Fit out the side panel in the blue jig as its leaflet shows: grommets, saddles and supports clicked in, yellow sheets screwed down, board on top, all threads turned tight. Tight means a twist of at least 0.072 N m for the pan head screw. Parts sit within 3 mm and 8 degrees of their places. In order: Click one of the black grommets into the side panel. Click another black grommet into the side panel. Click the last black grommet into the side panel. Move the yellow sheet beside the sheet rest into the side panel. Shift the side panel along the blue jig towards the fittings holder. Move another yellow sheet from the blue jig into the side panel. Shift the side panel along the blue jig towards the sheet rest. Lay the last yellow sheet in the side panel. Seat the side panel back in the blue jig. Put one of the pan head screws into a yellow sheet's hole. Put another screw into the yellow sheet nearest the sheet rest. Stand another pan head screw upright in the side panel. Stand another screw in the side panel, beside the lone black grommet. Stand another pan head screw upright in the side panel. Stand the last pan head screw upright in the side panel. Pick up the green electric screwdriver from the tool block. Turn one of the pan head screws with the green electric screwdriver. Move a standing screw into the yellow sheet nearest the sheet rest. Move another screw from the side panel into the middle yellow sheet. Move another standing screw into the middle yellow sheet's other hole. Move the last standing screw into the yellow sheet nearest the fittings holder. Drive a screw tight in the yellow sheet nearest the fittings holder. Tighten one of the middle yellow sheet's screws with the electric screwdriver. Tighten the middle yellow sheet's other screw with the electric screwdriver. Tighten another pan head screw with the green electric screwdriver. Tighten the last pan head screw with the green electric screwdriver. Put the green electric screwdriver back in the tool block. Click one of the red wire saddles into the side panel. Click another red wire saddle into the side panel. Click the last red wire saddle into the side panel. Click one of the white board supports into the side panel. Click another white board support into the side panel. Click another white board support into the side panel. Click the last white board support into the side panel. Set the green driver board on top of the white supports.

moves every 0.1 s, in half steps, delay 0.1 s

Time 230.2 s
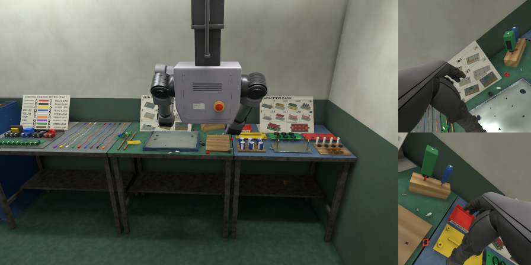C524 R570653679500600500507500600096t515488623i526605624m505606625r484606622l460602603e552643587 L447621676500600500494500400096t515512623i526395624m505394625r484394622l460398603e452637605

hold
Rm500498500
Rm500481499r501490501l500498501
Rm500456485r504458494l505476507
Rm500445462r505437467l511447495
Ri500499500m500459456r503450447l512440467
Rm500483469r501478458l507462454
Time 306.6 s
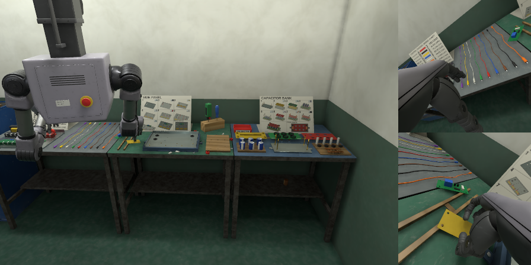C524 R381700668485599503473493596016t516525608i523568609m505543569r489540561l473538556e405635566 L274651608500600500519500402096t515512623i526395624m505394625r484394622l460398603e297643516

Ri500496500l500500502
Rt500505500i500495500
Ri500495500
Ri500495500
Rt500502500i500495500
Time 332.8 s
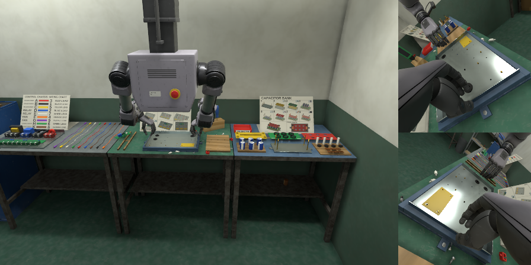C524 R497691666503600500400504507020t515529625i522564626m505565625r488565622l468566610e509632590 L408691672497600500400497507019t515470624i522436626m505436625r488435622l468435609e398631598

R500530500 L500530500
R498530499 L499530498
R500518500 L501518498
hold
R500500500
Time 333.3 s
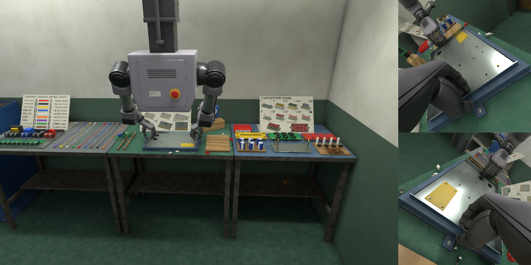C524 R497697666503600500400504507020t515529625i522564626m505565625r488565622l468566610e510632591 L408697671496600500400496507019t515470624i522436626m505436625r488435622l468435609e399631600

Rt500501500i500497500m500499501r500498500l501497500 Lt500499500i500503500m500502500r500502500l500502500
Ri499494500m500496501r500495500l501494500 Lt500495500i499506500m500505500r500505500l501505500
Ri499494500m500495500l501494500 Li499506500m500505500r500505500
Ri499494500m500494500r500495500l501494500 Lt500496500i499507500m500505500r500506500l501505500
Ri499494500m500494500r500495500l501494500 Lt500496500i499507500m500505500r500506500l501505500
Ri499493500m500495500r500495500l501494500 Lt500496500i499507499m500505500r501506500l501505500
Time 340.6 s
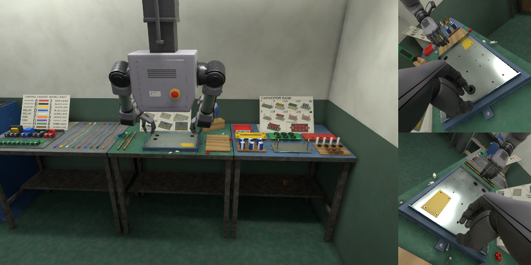C524 R497686666504600500400504507020t515530624i522565625m505565625r488564622l468565609e509632590 L408686672497600500400497506020t515470624i522435626m505436626r488436621l468435609e397631598

R501534498 L499532498
R501534498 L500530500499500502500
R500532500 L500530500
R500528500 L500530500
R498516499 L498518499
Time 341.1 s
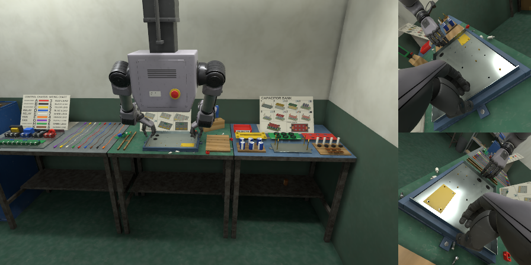C524 R497694666504600500400504507020t515530624i522565625m505565625r488564622l468565609e510632590 L408694672496600500400496506020t515470624i522435626m505436626r488436621l468435609e398631600

hold
R500500500 L500500500
Rt500501500i500499500m500498500r500498500l500498500 Lt500498500i500503500m500502500r500501500l500502500
Rt500504500i500496500m500495500r500495500l501495500 Lt500495500i499506500m500506500r500504500l501505500
Rr500495500 Lr500504500l501505500
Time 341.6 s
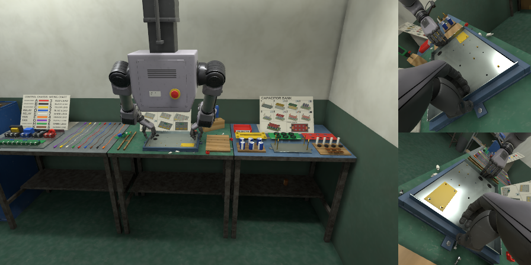C524 R497697666504600500400504507020t515530624i522564625m505564625r488564622l468565609e510632590 L408697671496600500400496506019t515470624i522436626m505436626r488436621l468435609e399630600

Ri500496500m500495500r500494500l501495500 Lt500495500i499506500m500506500r500505500l501505500
Rt500503500i500496500m500495500r500494500l501495500 Lt500496500i499506500m500506500r500505500l501506500
Ri500496500m500495500r500494500l501495500 Lt500496500i499506500m500506500r500505500l501506500
Rt500503500i500495500m500495500r501494500l501495500 Lt500495500i499506499m500506499r500505500l501506500
Rt500503500i500495500m500495500l501495500 Lt500497500i500503499m500501499r500505500
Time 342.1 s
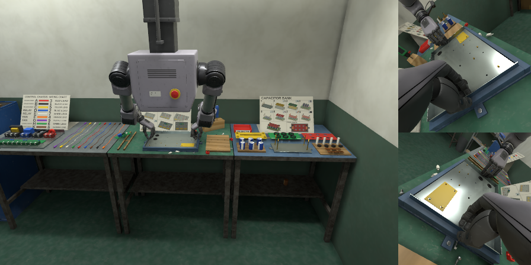C524 R497697666504600500400504507007t515535624i521558625m505556625r489555622l470557609e510632590 L408697671496600500400496506003t515463624i521445626m505445626r488443622l470444610e399630600

Rt500503501i500495500m500496500r500499499 Lt501490496i499507497m500504498r501507500l501506500
Rt501500500i500497500m500499499r500498499 Lt503475488i499515493m500508496r501507500
Rt501510497i500495498m500497498r500497499l501497500 Lt506463477i498523488m500513493r501507497
R500502500t503524489i499488494m500493496r500496498 Lt507461476i498524487r501509495
Rt505537478i498481489m500489494r500494497 Li498524487m500513493r501510495
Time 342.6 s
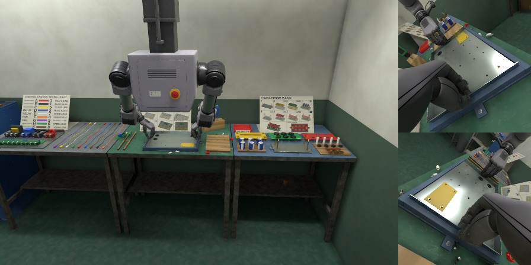C524 R497697666504600500400504507000t515538624i521553625m505553625r489552622l471552609e510632590 L408697671496600500400496507000t514459623i521448625m505447625r489447623l472451610e399631600

Rt506538476i498480488m500488493r501493497 Lr501509496
Ri498479489m500487493r501494497l500499500
Rt507537478
Rr501493497
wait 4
R498498501 Li498524488r501510495
hold
hold
R498492501500500500500 L498492501
R499484504 L498484501500500500500
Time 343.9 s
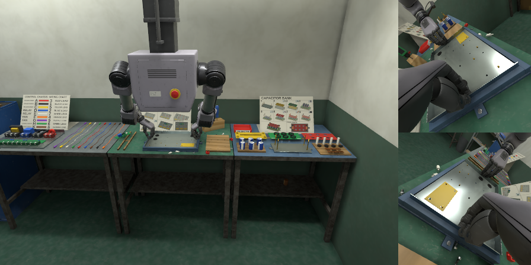C524 R497697666504600500400504506000t515541623i521552624m505552625r489552622l472549610e510632590 L408697671496600500400497507000t514459623i521448625m505448625r489448622l472451610e399630600

R499476504 L499476504
R499472504 L499474504
R499472504 L499472504
R501470504 L501474502
R501478502 L501478504
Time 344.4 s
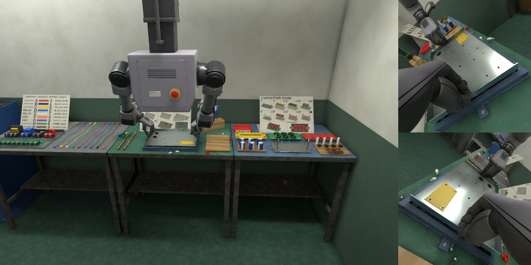C524 R497691666503600500400503506000t515541623i521552625m505552625r489552622l472549610e509632590 L408691671497600500400497507000t514459623i521448625m505448625r489448622l472451610e398631599

hold
L499492504
hold
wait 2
R500494506t508536478m500486492r501492496 L499494504
L498494506
